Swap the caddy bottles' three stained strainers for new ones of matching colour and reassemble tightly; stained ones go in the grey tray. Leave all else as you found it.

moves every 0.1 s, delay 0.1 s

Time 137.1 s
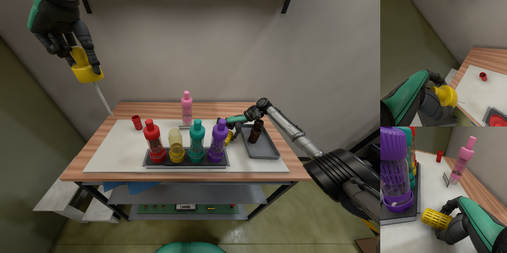C542 R548622360482594471415500553035t515521624i524572625m507572625r490540561l479540555e584570281 L433527333500600500589500455050t515487625i524424625m507421626r489457556l478458551e398488256 E500538

R500499500r500501497l500500498
R499495500505499498500
R498491500511497497500r500501498l500500498
R498488498515496495500
R498487498517496494500
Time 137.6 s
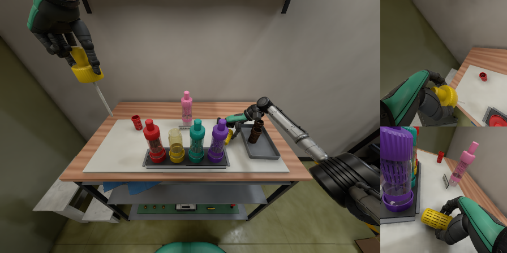C542 R547619360487598483413497550035t515521624i524572625m506571625r490541558l479540552e589572277 L433527333500600500589500455050t515487625i524424625m507421626r489457556l478458551e398488256 E500538

R498486498518495494500r500501498l500501499
R498486498518495494500
R498486499519495494500
R497487500519495494500r499502499l500501499
R497489500518495494500
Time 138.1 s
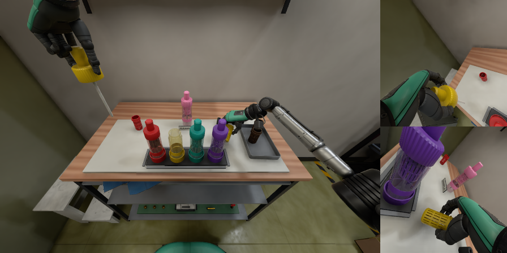C542 R547612362498599516409492540035t515521624i524572625m506571625r490542556l478541551e598574268 L433527333500600500589500455050t515487625i524424625m507421626r489457556l478458551e398488256 E500538

R497492501518495494500
R497496501519495494500
R497498501519495494500
R497500500518495494500
R498500500518495494500
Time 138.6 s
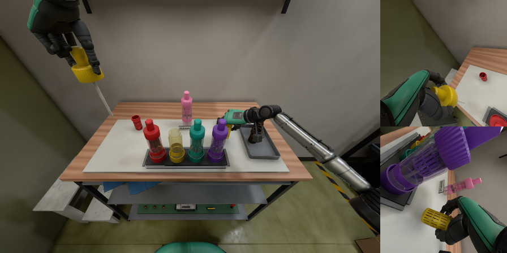C542 R545610363506588548405491528035t515521624i524572625m506571625r490543556l478542551e602576261 L433527333500600500589500455050t515487625i524424625m507421626r489457556l478458551e398488256 E500538

R498501500519495494500e509502486
R499501501519495494500
R498502501519495494500
R498503501518495494500
R498504501518495494500
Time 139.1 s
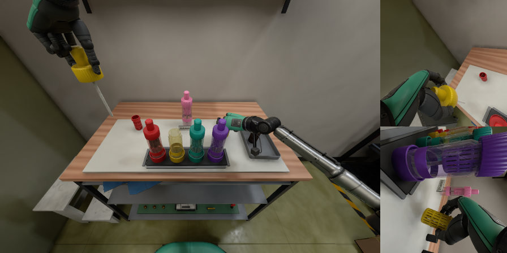C542 R544610365508566575402494517035t515521624i524572625m506571625r490543556l478542551e606577254 L433526332500600500589500455050t515487625i524424625m507421626r489457556l478458551e398488256 E500538

R498503502518495494500
R498503502516496495500
R499503502513497496500
R500502501510498497500
R500501501507499498500
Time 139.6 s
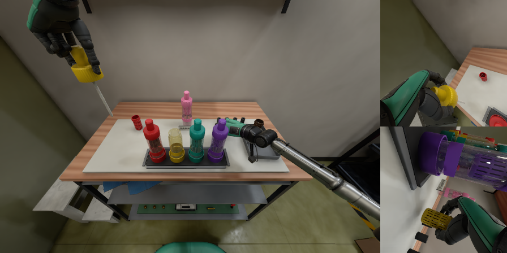C542 R544610366507545589400499509035t515521624i524572625m506571625r490543556l478542551e606579251 L433526332500600500589500455050t515487625i524424625m507421626r489457556l478458551e398488256 E500538

R499501501504499499500
R499500500502499499500
hold
R500499500
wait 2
R501506500t501517496
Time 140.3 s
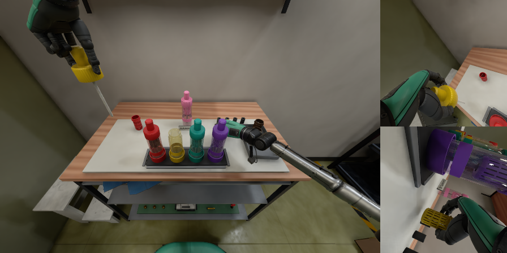C542 R543610367507539592400500508035t515521624i524572625m506571625r490543556l478542551e607579251 L433526332500600500589500455050t515487625i524424625m507421626r489457556l478458551e398488256 E500538

R502511500501500501500
R502512500
R501510500t500513497i499493499m500494498
Rt500504500i500498500m500498500
Rt500499500i500501500m500501500
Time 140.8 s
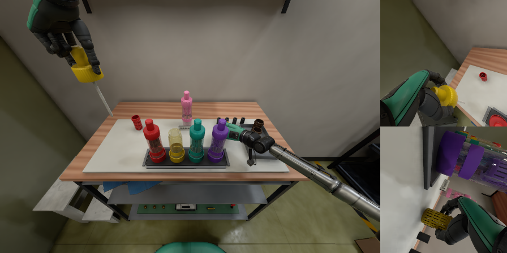C542 R544615367507539592400499508036t515521624i523572625m506571625r490543556l478542551e607578251 L433526332500600500589500455050t515487625i524424625m507421626r489457556l478458551e398488256 E500538

Ri500501500m500501500
Rt501499500i500502500m500502500
Rt501498500i500503500m500502500
R500500500t500495500i500506500m500506500r500499501l500499501 Lt503455486i498523494m499524492
Rt500490500i500510500m500510500r500499502
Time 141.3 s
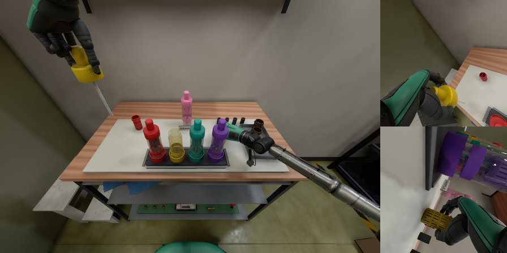C542 R544615367507539592400499507042t515518625i524575625m506574625r490543556l478542551e607578251 L433526332500600500589500455050t515487625i524424625m507421626r489457556l478458551e398488256 E500538

Rt500492500r500498506l501498505
Rr500499504l501499504
Rr500498507l501499506
Rr500499505
R500499499499501500500l501499504
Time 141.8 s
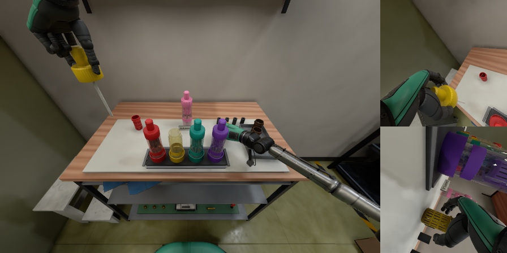C542 R544615367507539592400499507059t515509625i524584625m506584625r490540563l478540557e607578251 L433526332500600500589500455050t514487624i525424625m506421626r489457556l478458551e398488256 E500538

R499493498495503502500r500500502l500500502
R498486497491506505500l500500501
R499480496488508507500
R499479495486510508500
R499477495486511508500
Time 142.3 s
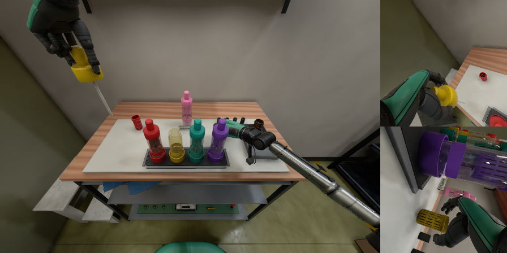C542 R544610365511552585402494517060t515509625i524584625m506584625r490540566l478539559e603584249 L433526332500600500589500455050t514487624i525424625m506421626r489457556l478458551e398488256 E500538

R500479497485511508500t500503500i500497500m500497500
R499482500485511508500i500499500m500499500
R499486503485511509500t500508500i500496500m500496500r500500499l501500499 Lt505455486i496523494
R499491504485510509500t500500499i500499500m500499500r500500501l501500500
R500495504485510508500t500506500i500496500m500496500r500500499l500500499
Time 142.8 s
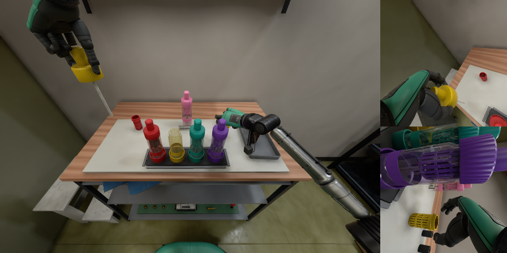C542 R544602364517574565409487539052t515514625i524581625m506581625r490540565l479539559e597586255 L433526332500600500589500455050t514487624i525424625m506421626r489457556l478458551e398488256 E500538

R500496504485511508500t500499500i500499500m501500500r500500501l500500501
R500497504485511508500
R500497504485510508500m500501500
R500497505485510508500
R500497505485511509500
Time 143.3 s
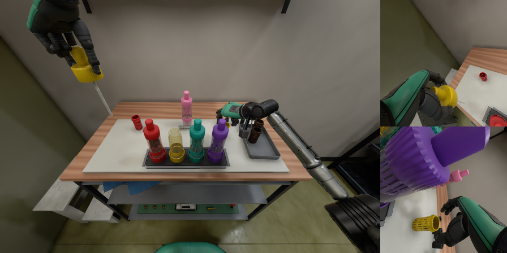C542 R544601365515591538421488559051t515514624i524580625m506580625r490540566l479539560e591584264 L433526332500600500589500455050t515487625i524424625m506421626r489457556l478458551e398488256 E500538

R500498505485511509500
R501499505485511508500
R501499505486510508500
R501499505488509507500
R501499504490507505500
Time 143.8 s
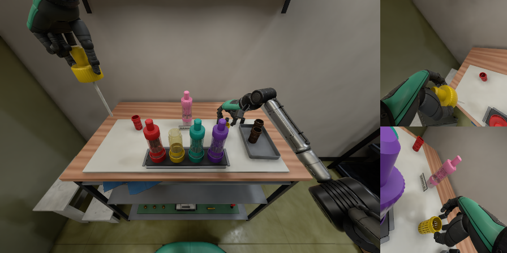C542 R543601367506599513434494575051t515514624i524580625m506580625r490540566l479539560e586582271 L433526332500600500589500455050t515487625i524424625m506421626r489457556l478458551e398488256 E500538

R500499503493505504500
R500499502496503502500
R500500500497502501500
R501499500
hold
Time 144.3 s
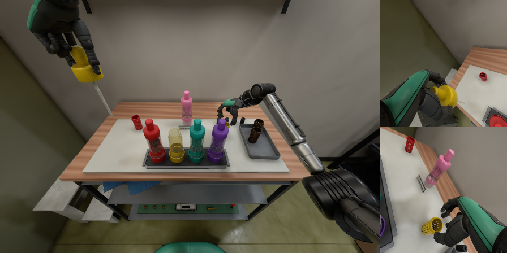C542 R543601368500600500441500581051t515514624i524580625m506580625r490540566l479539560e584579274 L433526332500600500589500455050t515487625i524424625m506421626r489457556l478458551e398488256 E500538

hold
R500500500
hold
R500502500
R502509499
R503517499t500502500i500498500m500498500
R503517499t500505500r500500499l500500499
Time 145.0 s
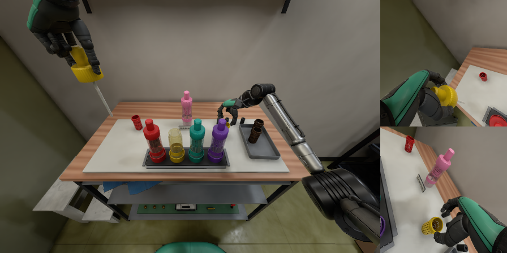C542 R544603368500600500441500581051t515514624i524580625m506580625r490540566l479539560e584580274 L433526332500600500589500455050t515487625i524424625m506421626r489457556l478458551e398488256 E500538

R502512500t500502500m500498500
R501505500500501501500t500505500i500495500m500495500
Rt500504500i500495500m500495500
R499500500t500504500i500495500m500495500l500500501
Rt500504500i500495500m500495500r500500501
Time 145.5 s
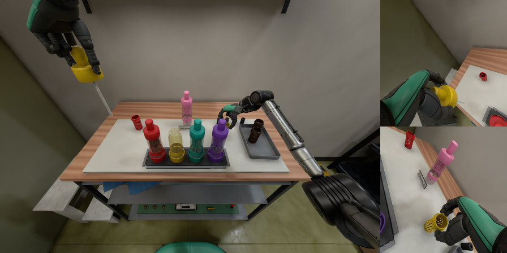C542 R545607368500600500442500581041t515519624i524575625m506575625r490540566l478539559e584582272 L433526332500600500589500455050t515487625i524424625m506421626r489457556l478458551e398488256 E500538

Rt500499500i500499500m500495500
Rm500495500
R500497499t500506499i500498499m500499499r500500499l501500499
R500483499500499500500t500511498i500496499m500499499r500500498l501500498
R500466500500498500500i500496499m500498499r500500497l501500497
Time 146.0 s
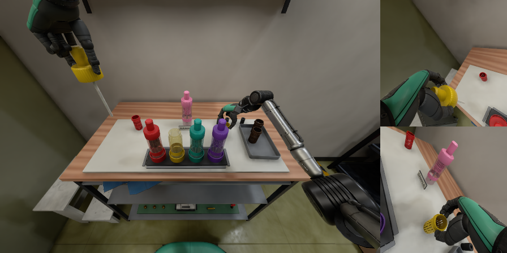C542 R544607368500600500442500581038t515518625i524572625m506570626r490540566l478539560e584581273 L433526332500600500589500455050t515487625i524424625m506421626r489457556l478458551e398488256 E500538

R500452500500497500500t501510499i499495500m500496499r500500497
R500446499500497500500t501510498i499494499m500495498r500500497l501500497
R500443499500497500500t501511498i499493499m500494498r500500497
R500443499500496500500t501512498i499492499m500493498r500500497l500500498
R495445497500496500500i499493499r500500497l500500498
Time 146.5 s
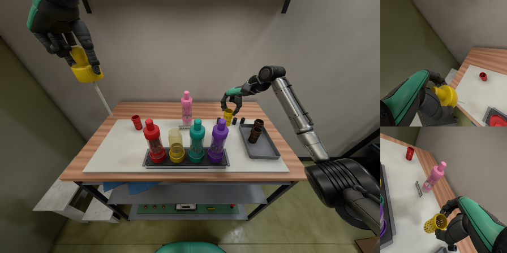C542 R544584368500600500438500578036t515521624i524572625m506571625r490540562l479539556e584573279 L433526332500600500589500455050t515487625i524424625m506421626r489457556l478458551e398488256 E500538

R488449493500495500500
R475460485499495500500t502513497r500501497l500501498
R463473478499495500500
R455487473500496500500t502514497l500501498
R453496472500496500500t502516497i499492498m500493498r500501499
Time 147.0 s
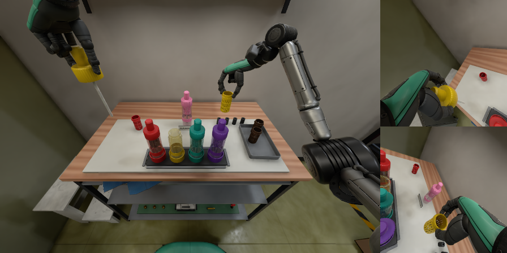C542 R535561362500600500432500573035t515521624i523571626m506571625r490540558l479540553e580563286 L433526332500600500589500455050t515487625i524424625m506421626r489457556l478458551e398488256 E500538

R452500472499496500500t502517497i499491498m500492498l500501499
R451500472500496500500t502518496m500491497r500501499l500501499
R451500472500496500500r500501499l500501499
R452500471499496500500
R452500472499496500500e481501504
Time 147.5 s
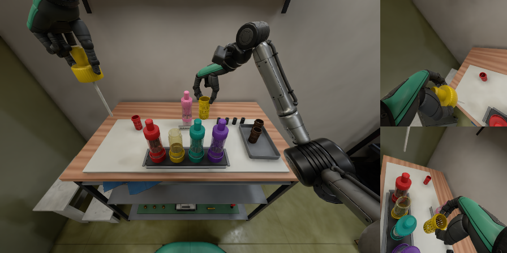C542 R510559347500600500427500568035t515521624i524571625m506571625r490542556l478541551e571567288 L433526332500600500589500455050t515487625i524424625m506421626r489457556l478458551e398488256 E500538

R453500472500496501500r499501499e486496505
R458500475500497501500e493490506
R465501479500497501500e498487506
R477506486e502491503
R488510493499498500500e504497500
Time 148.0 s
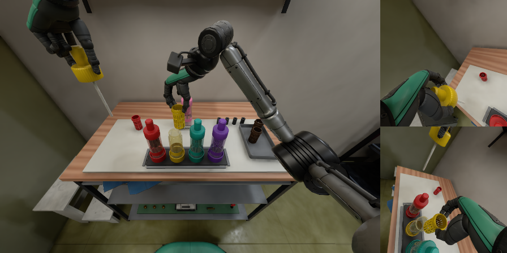C542 R487560334500600500423500563035t515521624i524571625m506571625r490543556l478542551e565564290 L433526332500600500589500455050t515487625i524424625m506421626r489457556l478458551e399488256 E500538

R496507497
hold
R501500500
hold
hold
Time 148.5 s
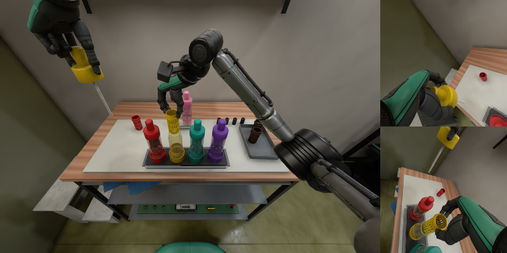C542 R484563332500600499422500562035t515521624i524571625m506571625r490543556l478542551e566563291 L433527333500600500589500455050t515487625i524424625m506421626r489457556l478458551e398488256 E500538

R500500500
R501502501501500501500
R502507503
R502510503
R501513501
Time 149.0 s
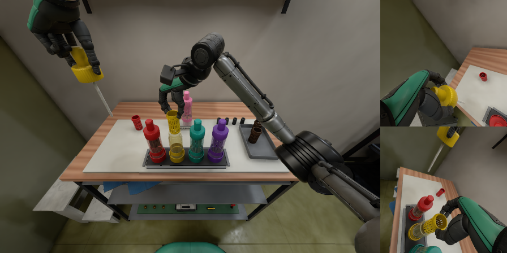C542 R484565333499600500422499562035t515521624i524571625m506571625r490543556l478542551e567564290 L433527333500600500589500455050t515487625i524424625m506421626r489457556l478458551e398488256 E500538

R500513500
R500512500501500500500
R500509500501512500500
R501507500500533500500
R500505499499549500500
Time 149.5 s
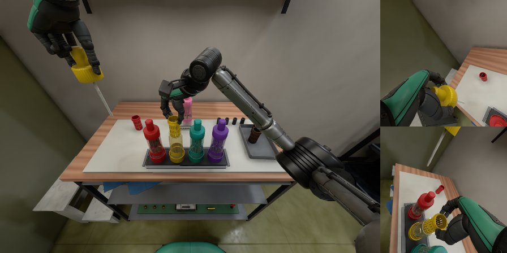C542 R484570333499600501430499571035t515521624i524571625m506571625r490543556l478542551e568568288 L433527333500600500589500455050t515487625i524424625m506421626r489457556l478458551e398488256 E500538

R499504498499555501500e484484510
R499509499e499479510
R500518501501494499500e520493500
R501524501501464499500e530508490
R502523500500452500500e530510487
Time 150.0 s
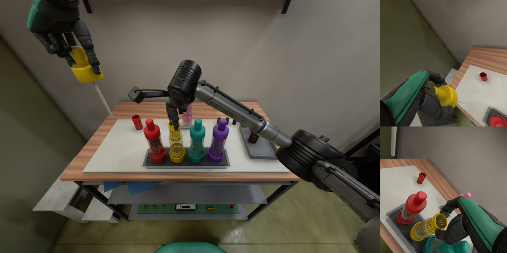C542 R485577333500600501465499594035t515521624i524571625m506571625r490543556l478542551e568563290 L433527332500600500589500455050t515487625i524424625m506421626r489457556l478458551e399488256 E500538

R501517500500458501500
R500510500501472501500
R499505500501485501500t501509499i500495499m500495499
Rt499500500i500499500m500499500
Rt500499500i500501500m500501500
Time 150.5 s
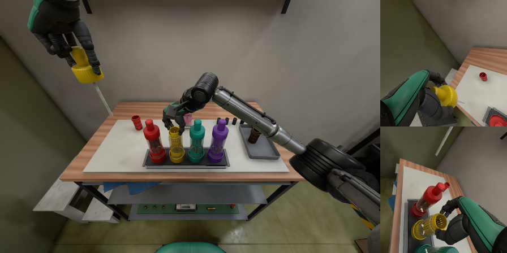C542 R484584333499600501422498563035t515521624i524571625m506571625r490543556l478542551e576567286 L433527333500600500589500455050t515487625i524424625m506421626r489457556l478458551e399488256 E500538

Rt500499500i500502500m500502500
Rt501498500i500503500m500503500
Rt500498500i500503500m500503500
Rt500492500i500507500m500508500r500499504l500499503
Rt500494500
Rt500496500i500504500r500498507l501498506
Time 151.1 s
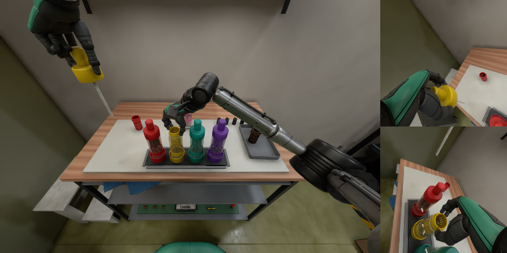C542 R484584333499600501422498563044t515517624i524576626m506576626r490542556l478541551e576567286 L433527333500600500589500455050t515487625i524424625m506421626r489457556l478458551e398488256 E500538

Rr500499504l501499504
R499495498501499499500t500497500i500504500m500504500l500500503
R499487494504498498500t500491500i500509500m500509500r500500502l500500502 L500500499
R498483489508496496500t500490500i500510500m500509500
R498486485513495495500t500493500r500500502
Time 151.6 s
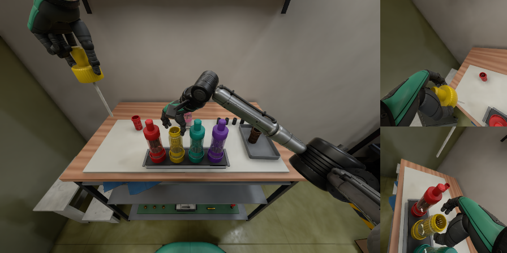C542 R484582332500600503421498561059t515510625i524584626m507584626r490541563l478540557e576566287 L433527332500600500589500455050t515487625i524424625m506421626r489457556l478458551e398488256 E500538

R498491483516494494500r500500502l501500501 L500499499
R498496483517493494500
R498499485517493494500l501500501
R499503487516493494500r500500501
R499507488516494494500
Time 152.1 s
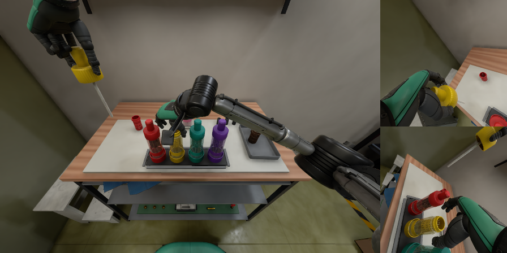C542 R483577326508595531414490551073t515503625i524591626m507590626r490540565l479540559e579564287 L433527332500600500589500455050t515487625i524424625m506421626r489457556l478458551e398488256 E500538

R499511488517494494500
R499514489517493494500
R500517491516493494500
R500519492516494494500e508505494 L508500500
R500521492517494494500 L522500500
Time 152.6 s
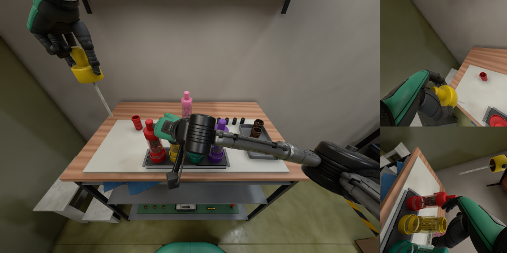C542 R483582321512580559408487537073t515503625i524591626m507590626r490540566l479540559e582567284 L433527332500600500589500455050t515487625i524424625m506421626r489457556l478458551e398488256 E500538

R500521492517493494500 L536499501
R501521493517493494500 L546498501
R501520494517493494500 L551499501e535488516
R501520495516494494500 L552499501e538488515
R501519496516494494500 L552499500e540491516
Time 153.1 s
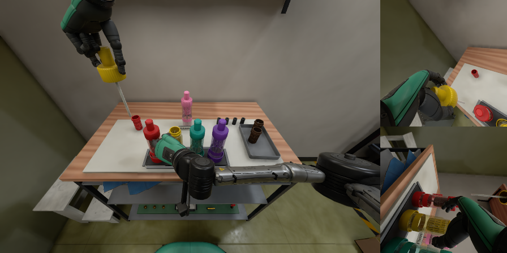C542 R483592318511557582403488521073t515503625i524591626m507590626r490540566l479540559e586571279 L451527333500600500589500455050t515487625i524424625m506421626r489457556l478458551e410484263 E500538

R500518497517493494500 L552499500e540494516
R501519498517493494500 L550503501e540498515
R501519500517494494500 L547508502500500500500e538501514
R501518503515494495500 L537515501e529504512
R501516507513495496500 L522522500e515505509
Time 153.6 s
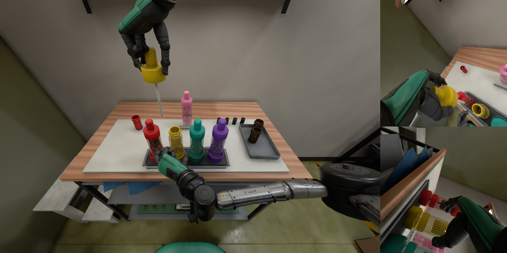C542 R483601318506529596400495507073t515503625i524591626m507590626r490540566l479540559e589575275 L478528333500600500589500455050t515487625i524424625m506421626r489457556l478458551e431481271 E500538

R500514510510496496500 L508523500e504505506
R499510511507497497500 L501518500
R499505509 L499510500
R501502504501499499500
R501500501 L500501499
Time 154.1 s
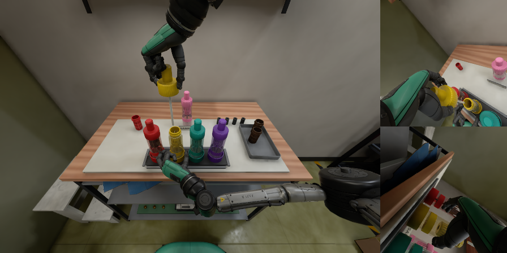C542 R483607322500513599400500500073t515503625i524591626m507590626r490540566l479540559e589576274 L484538333500600500589500455050t515487625i524424625m506421626r489457556l478458551e435483274 E500538

hold
hold
hold
R500499507 L502510501i496524493m500524492
R501499514500500501500e499495505 L504522502
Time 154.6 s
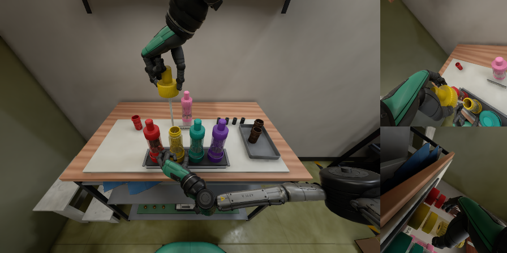C542 R483607322500513599400501500073t515503625i524591626m507590626r490540566l479540559e590576274 L484538333500600500589500455050t515487625i524424625m506421626r489457556l478458551e435483274 E500538

R501499518 L504534502
R501499517 L502541502
R501498515 L500547500e502512511
R501499511 L499549500e503512511
R500500506 L500545500e502517514
